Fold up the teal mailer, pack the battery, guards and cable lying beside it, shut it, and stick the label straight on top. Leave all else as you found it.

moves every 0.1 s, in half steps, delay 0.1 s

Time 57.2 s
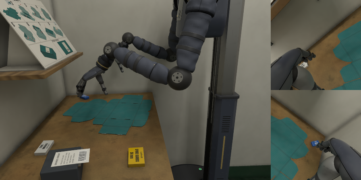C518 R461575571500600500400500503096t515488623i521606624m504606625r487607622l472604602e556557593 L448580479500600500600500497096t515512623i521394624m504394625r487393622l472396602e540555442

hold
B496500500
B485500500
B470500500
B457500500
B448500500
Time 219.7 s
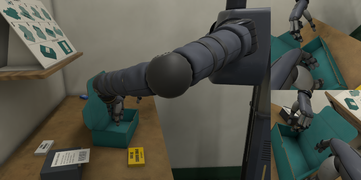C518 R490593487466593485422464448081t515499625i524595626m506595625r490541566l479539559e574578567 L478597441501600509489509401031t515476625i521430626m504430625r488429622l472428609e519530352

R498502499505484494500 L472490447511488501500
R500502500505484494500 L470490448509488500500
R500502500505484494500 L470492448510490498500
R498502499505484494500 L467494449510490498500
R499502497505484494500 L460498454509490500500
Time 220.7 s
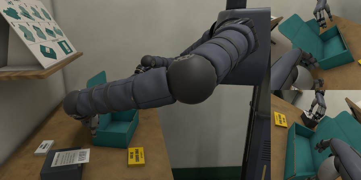C518 R490594486482598487441479422081t515499625i524595626m506595625r490541566l479539559e562565571 L456593415497596527508527404031t515476625i521430626m504430625r488429622l472428609e523532349

R496506494511468490500 L410502499
R497506492512468488500 L430500513
R496506489510468487500 L466500510
R496508476510470489500
R492516456508476493500
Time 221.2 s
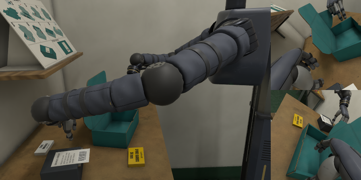C518 R489596484496600494465493406081t515499625i524595626m506595625r490541566l479539559e551559564 L439594415497596529511529405031t515476625i521430626m504430625r488429622l472428609e514536360

R487532443506484496500
R488556446504492497500
R492578461e493526459
R497594483e508532473
R499588497
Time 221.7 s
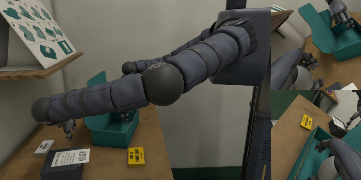C518 R487610471500600498476498403081t515499625i524595626m506595625r490541566l479539560e547564552 L439594414497596529511529405031t515476625i521430626m504430625r488429622l472428609e514536359

R502562501
R500536500
R502528501
R503532504t499503500
R503532508t499505501i500499500m500500501
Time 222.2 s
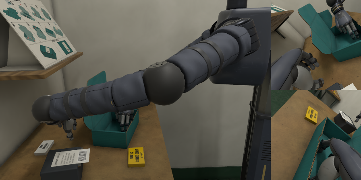C518 R487620470499600498475498403085t515495624i524595626m506593625r490541566l479539560e548567549 L440593414497596529511529405031t515476625i521430626m504430625r488429622l472428609e514535360

Rt500511502i499496501m500498501r500500498l500500498
Rt500513502i499495501m500497501r500500497
Rt500512501i500497500l501500497
Rt500514501i500495500r500500497
Rt500516501m500495500r500500497l501501498
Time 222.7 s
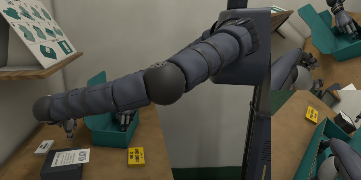C518 R487620470498600498475498403084t515495624i524594626m506593625r490541563l479539557e548567549 L440593414497596529511529405031t515476625i521430626m504430625r488429622l472428609e514536360

Rt500514502m500497501l500500498 L493504501
Rt500511501i500499500r500500497l500500498 L490504502
Rt500509501m500499500l500500498
Rt500508501i499500500m500499501r499501499l500501499
Rt499507501m500500501l500501500
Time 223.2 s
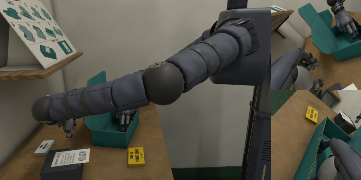C518 R487620471498600498475498403083t516495624i524593625m506594625r490541559l479540554e548567549 L440593415497596529511529405031t515476625i521430626m504430625r488429622l472428609e513536360

Rt499506501r500501502l500500502
Rt499505501i500501500m500500501r500500503
Rl500499503 Le504512500
Rm500501501r500499503 Le506522501
Le505526503
Rl501500501 Le507528503
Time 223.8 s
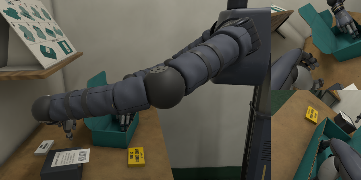C518 R487620471498600498475498403084t516495624i524593626m506593625r490540563l478539557e548567549 L440593415497596529511529405031t515476625i521430626m504430625r488429622l472428609e514540361

Rr500500501l501500501 Le506530505
Le505530507
Rr500500501l500500501 Le507530508
Le506530510
Rt500505501 Le507530512
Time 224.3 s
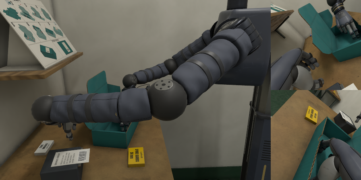C518 R487620471498600498475498403084t516495624i524593626m506593625r490540565l479539558e548567549 L440593415496596529511529405031t515476625i521430626m504430625r488429622l472428609e516548363

Le504530515
Le505532518
Le504532520
Le502528519
hold
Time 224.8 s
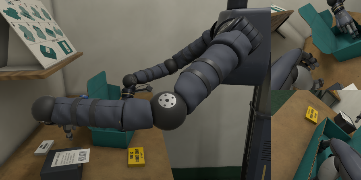C518 R487620471498600498475498403084t516495624i524594626m506593625r490540565l479539559e548567549 L440593415497596529511530405031t515476625i521430626m504430625r488429622l472428609e517556367

hold
hold
R503534508 L491502524
R503536508 L489502546500498500500
R503538508 L496504556
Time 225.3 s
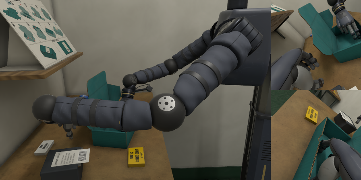C518 R487620470498600498475498403084t516494624i524593626m506593625r490540565l479539559e548567549 L439593419496596529511530405031t515476625i521430626m504430625r488429622l472428609e516557369

R503540508 L506506552
L516504536
L522504515
L534502494503500499500
L544500481506498501500
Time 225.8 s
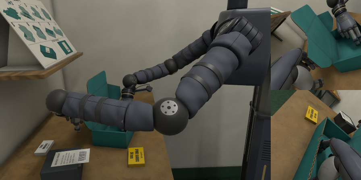C518 R487621470498600498475498403084t516494624i524593626m506593625r490540565l479539559e547567549 L445593427496595529511530405032t515476625i521430626m504430625r488429622l472428609e520560366

L551500482508490502500
L553500492509482500500
L550502506507474499500i501500500
L544502519506468501500
L534504525508466502500
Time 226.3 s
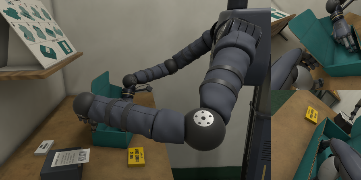C518 R487621470498600498475498403084t516494624i524593626m506593625r490540565l479539559e547567549 L460592426488593534529536411032t515476625i521430625m504430625r488429622l472428609e538560351

L526506528508464502500
L520506532507464503500
L518506533508466506500
L514506536508468506500i501499500
L511506538509468504500e534556523
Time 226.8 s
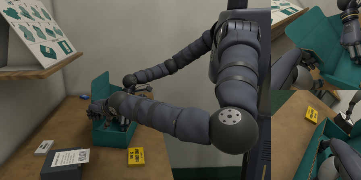C518 R487621470498600498475498403084t516494624i524593626m506592625r490540565l479539559e547567549 L466593433473590534554543428031t515476625i521431625m504430625r488429622l472428609e548558344

L503506539508466506500
L498506537507464508500i501498500
L491508538506464510500
L487508536506466510500i500497500
L506506510503486504500
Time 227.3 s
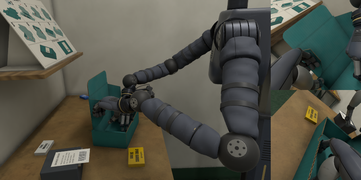C518 R487621470498600498475498403084t516494624i524593626m506592625r490540565l479539559e548567549 L467593443456585530570553452031t515476625i522431625m504431625r488429622l472428609e561585365

L533502478497508496500
L552494461496514494500
L558488461498508495500i500499501
L537492478497504496500i500501500
L509498495
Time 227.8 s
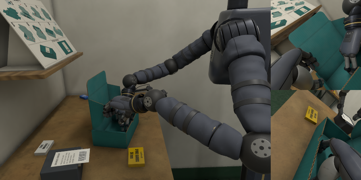C518 R487621470498600498475498403084t515494624i524593626m506592625r490540565l479539559e548567549 L480591435460586531568551447032t515476625i521429626m504430625r488429622l472428609e570575352

hold
hold
hold
hold
L494506499
hold
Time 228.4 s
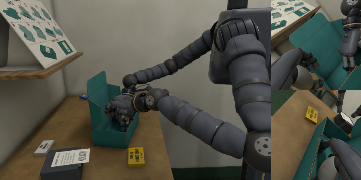C518 R487621470498600498475498403084t516494624i524593626m506592625r490540565l479539559e547567549 L480591436460586531568550446032t515476625i521430625m504430625r488429622l472428609e570575352

hold
hold
L491490509506490510500t500508500i500493500m500492500r500493500l500492500
L490478517512482521500t500516500i500484500m500485500r500488500l500484500
L490474522512478526500t500515500m500485500r500488500l501487500
